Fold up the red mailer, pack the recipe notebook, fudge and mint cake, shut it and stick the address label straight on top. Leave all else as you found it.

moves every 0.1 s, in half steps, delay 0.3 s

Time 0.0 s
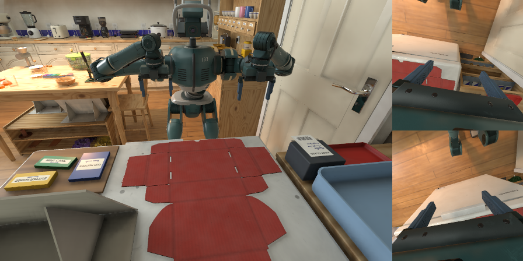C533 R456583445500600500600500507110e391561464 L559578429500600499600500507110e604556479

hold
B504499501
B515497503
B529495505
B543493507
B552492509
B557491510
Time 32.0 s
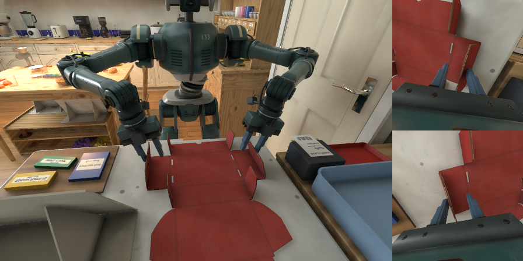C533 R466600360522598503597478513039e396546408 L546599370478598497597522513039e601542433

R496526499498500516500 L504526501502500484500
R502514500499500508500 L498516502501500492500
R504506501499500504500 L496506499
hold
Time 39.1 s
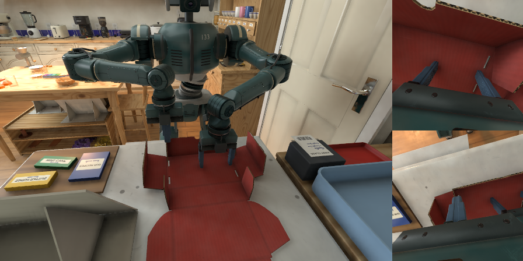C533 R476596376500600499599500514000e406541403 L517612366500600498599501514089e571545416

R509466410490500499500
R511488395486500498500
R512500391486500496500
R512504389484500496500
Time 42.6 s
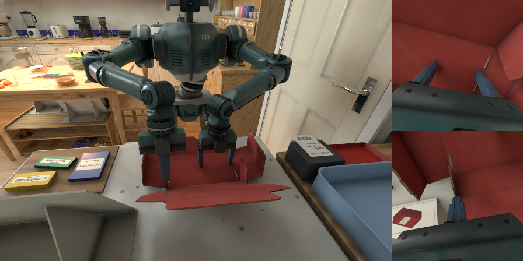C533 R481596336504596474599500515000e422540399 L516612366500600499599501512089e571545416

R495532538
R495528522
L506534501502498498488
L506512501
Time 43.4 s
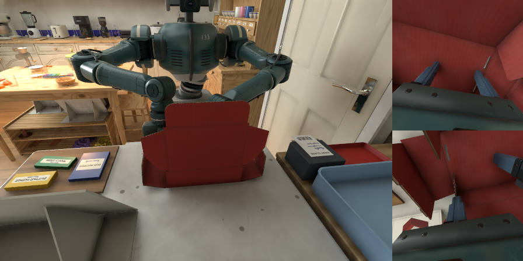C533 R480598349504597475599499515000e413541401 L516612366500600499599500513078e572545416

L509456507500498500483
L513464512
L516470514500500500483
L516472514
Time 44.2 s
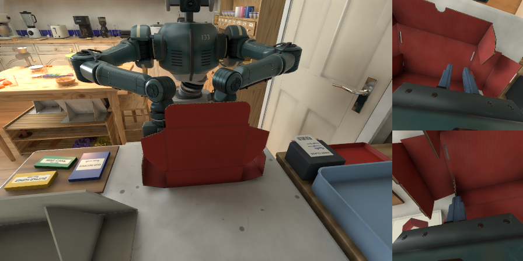C533 R480598349504597476599499515000e413541401 L520594369500600499599500515025e578536418

L536484549500500500495e554486531
L536498549e551492531
L527512540e537498525
Re500498500 L513514522
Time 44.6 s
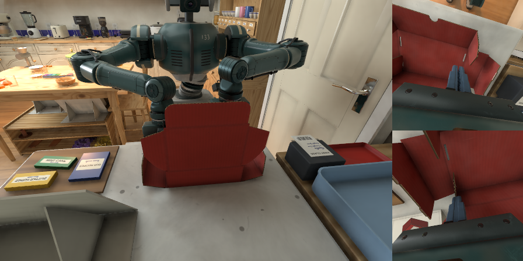C533 R480598349504597476599499515000e413541401 L525588376500600500599500515003e585533421

hold
R499516496
hold
hold
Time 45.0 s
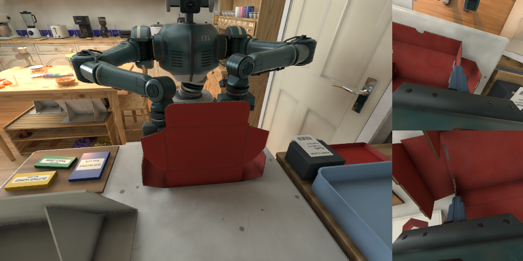C533 R480598349504597476599500515000e413540401 L531588384500600499599500515000e593532427

hold
L501504496
hold
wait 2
L502514498500504500500
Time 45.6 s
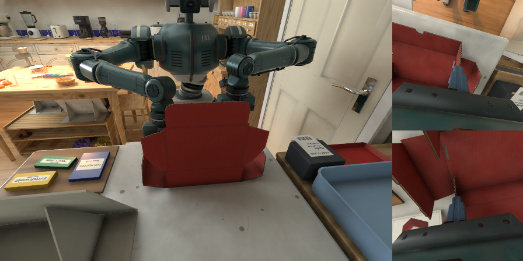C533 R480598349504597476599500515000e413540401 L531589384500600500599500515000e593532426

L503524494500506500500
L505522478
L505516460502502500500
L506524452502502500500
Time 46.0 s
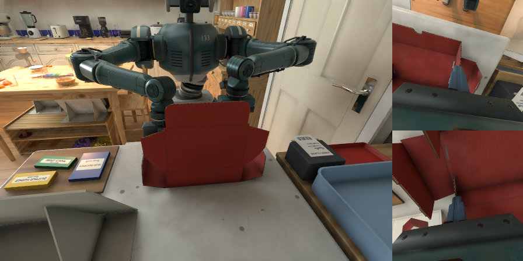C533 R480598349504597476599500515000e413540401 L531590384500600500599500513000e593532426

L504532450
L504542452
L503546458
L504546472
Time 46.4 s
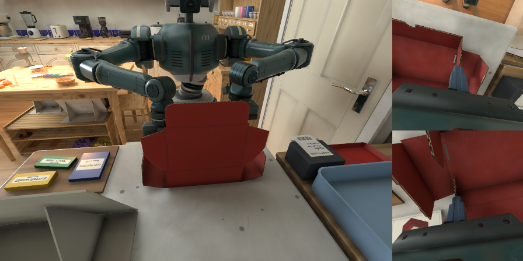C533 R480598349504597476599500515000e413540401 L532593376500600500599500512000e590534425

L500544486
L499538494
L501540496
L500542498
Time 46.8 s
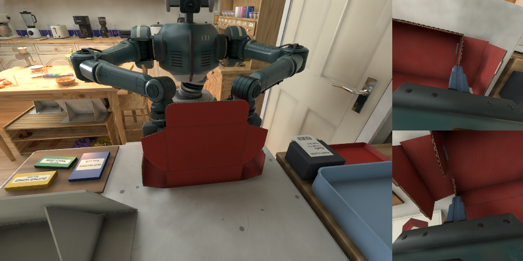C533 R480598349504597476599500515000e413540401 L533599368500600500599500512000e585538422

R500512500504500501514
R493492523510504501508
R486472549518506500519
R483460540520504499500 L502542498
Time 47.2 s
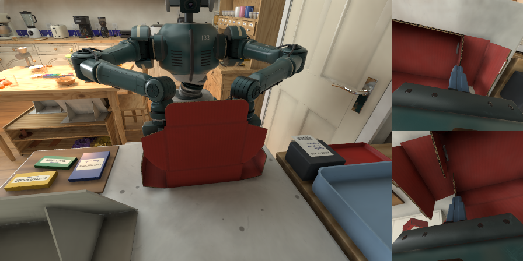C533 R480598349504597475599500515000e413540401 L533599368500600499599500512000e585538421

R485468520521502497522
R489476507519500496500
R490480501517500496520
R488484498513500496500
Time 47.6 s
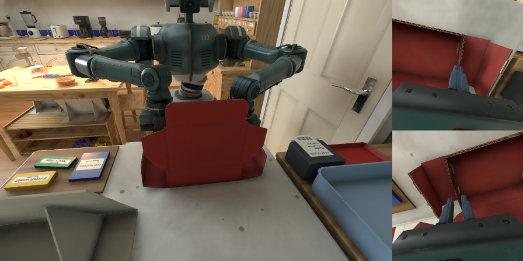C533 R477591358504599486599498512023e410537402 L532599368500600499599500511000e585538421

R486488496511500493520
R483490494509498493500
R481494492507498493520
R481498492505500491500
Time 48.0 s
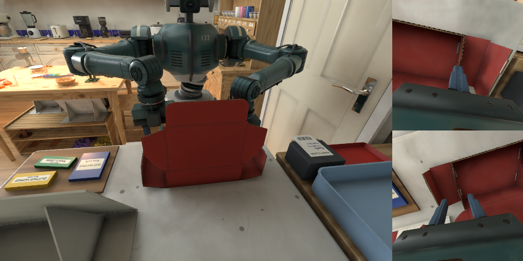C533 R474587359507600497599493511052e408536402 L532599368500600499599500511000e585538421

R481504490503502490520
R485518490501500490500
R493536493501500492515
R503566494503500494500
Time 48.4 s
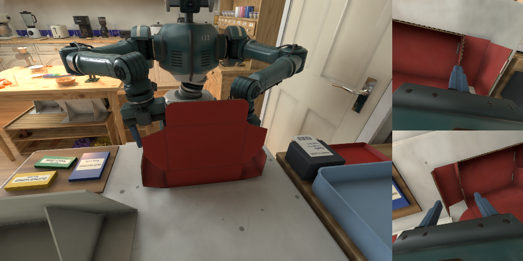C533 R470585358514599501598486511081e404536404 L532599368500600499599500511000e585538421

R509592495503500494500
R511600495
R507586495
R505552495
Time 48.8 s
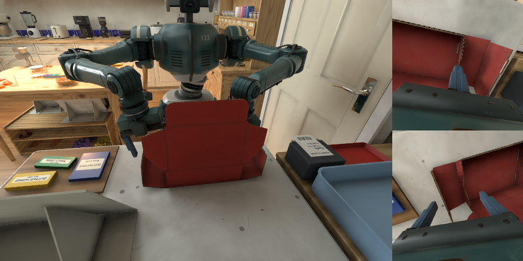C533 R469597358520598502597479511100e401544405 L532599368500600499599500511000e585538421

R502520496500500500505
hold
hold
R501504494500500500497
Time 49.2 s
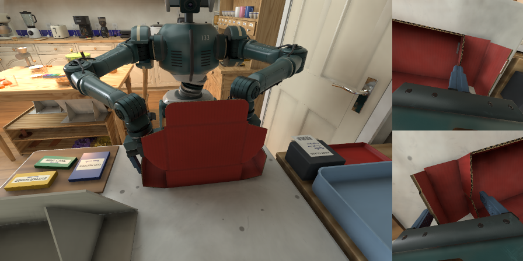C533 R470609358521598502597479511100e402549406 L532599368500600499599500511000e585538421

hold
hold
hold
R513498494502498496500
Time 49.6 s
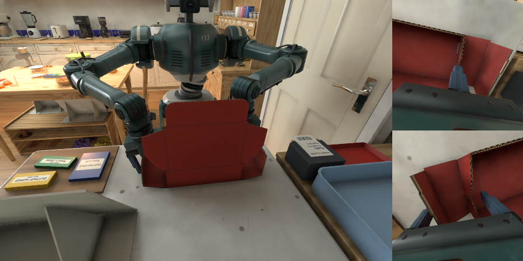C533 R470609358521598502597479512102e402549406 L532599368500600499599500511000e585538421

R525492493501498492500
R527478493494500485500
R523464493485504478503
R527456493479508471497
R527458495479510471500
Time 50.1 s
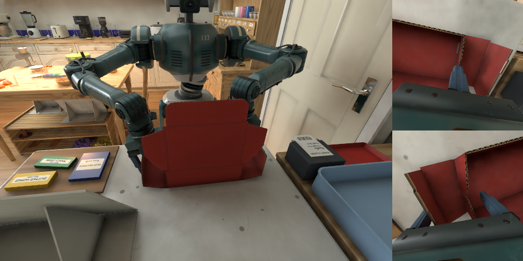C533 R473607357524597502596476512102e403549405 L532599368500600499599500511000e585538421

R529464494480510469500
R525470491480512469497
R521478491480514469500
R521484491480514471494
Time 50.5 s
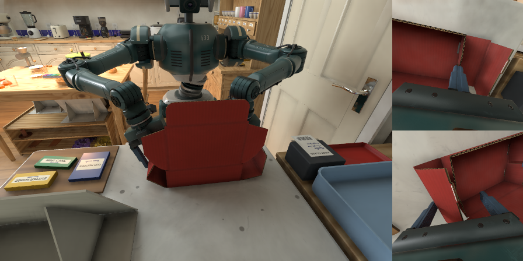C533 R477598357540591488591461512101e395549409 L532599367500600499599500511000e585538421

R525494491481516475500
R529502492480516479485
R517508492481516488500
R503512492482514496480
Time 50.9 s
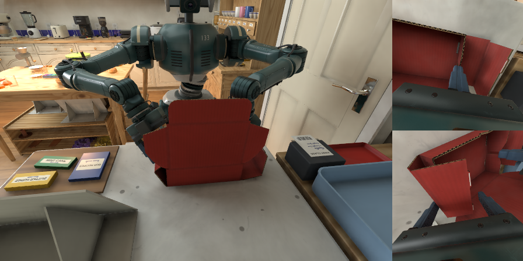C533 R481592356557577470582444511092e388551415 L532599367500600499599500511000e585538421

R497516494486510500500
R499518496487508504482
R499520496490506515500
R501520496491504523492
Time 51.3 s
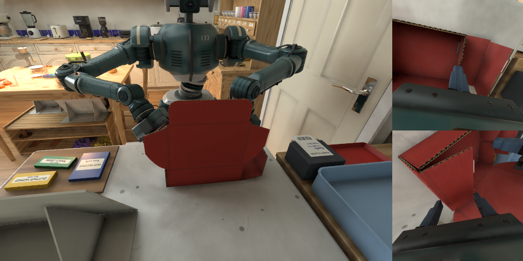C533 R483593355558566452578438510070e385555418 L532599367500600499599500511000e585538421

R502520496490504529500
R504518497490504533496
R504518497489504535500e536492472
R504520497489502537496
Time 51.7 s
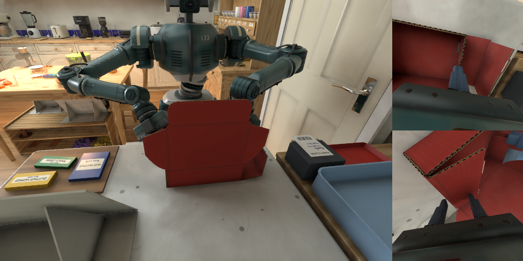C533 R482595355549566443584447511049e386557417 L532599367500600499599500511000e585538421

R502522496489502537500
R501526496489502537494
R499532496493500535500
R499538496498500532495
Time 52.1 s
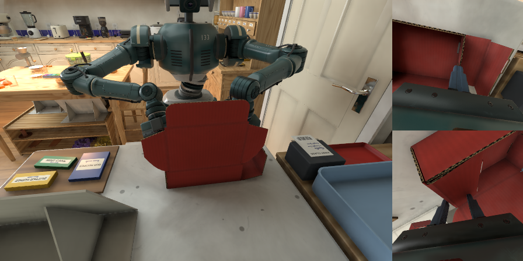C533 R482597355530570435595471513043e393556412 L532599367500600498599500511000e585538421

R497544496501500524500
R497546496504500517494
R497544496
R499540496503500504486
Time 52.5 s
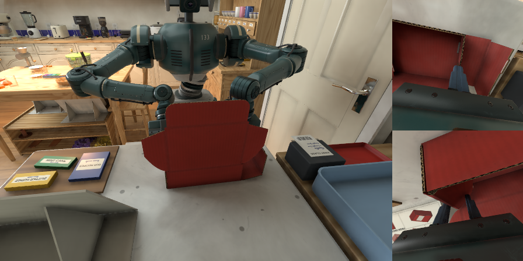C533 R481600355512569429599496513035e401555408 L532599367500600498599500511000e585538421

R495530495
R496518498502500500490
R490516497502502502490
R488512496503504506490
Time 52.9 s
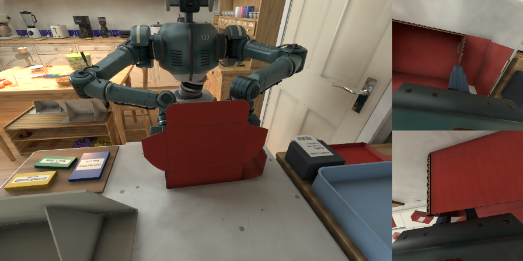C533 R480606355508570429599503513022e402557408 L532599367500600498599500511000e585538421

R488512496503506508490
hold
hold
R489512495503504508500
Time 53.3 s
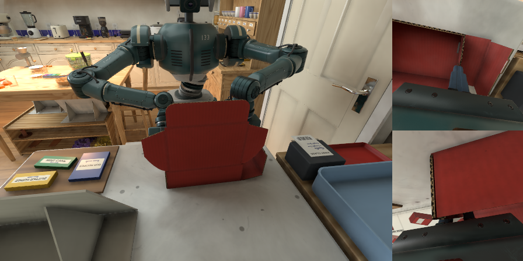C533 R480606355511570429599500515019e400557408 L532599367500600498599500511000e585538421

hold
hold
R491512495503504508514
R491512495503504508509
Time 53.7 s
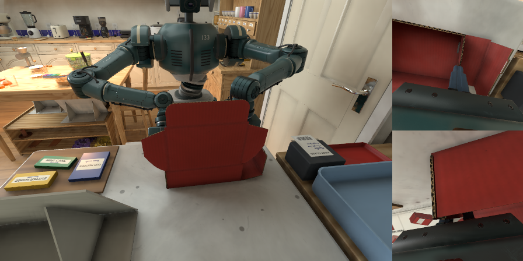C533 R479606355511570429599500515018e400557408 L532599367500600498599500511000e585538421

hold
hold
hold
hold
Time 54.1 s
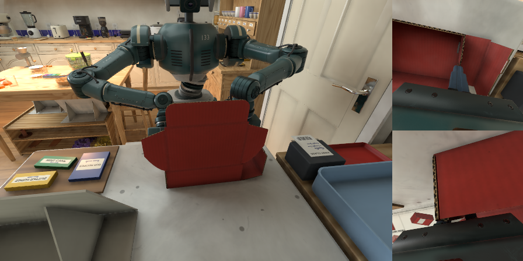C533 R479607355510570429599501514029e400557408 L532599367500600498599500511000e585538421

R497506494500502502500
R505510495
R513514496500502502489
R509514495
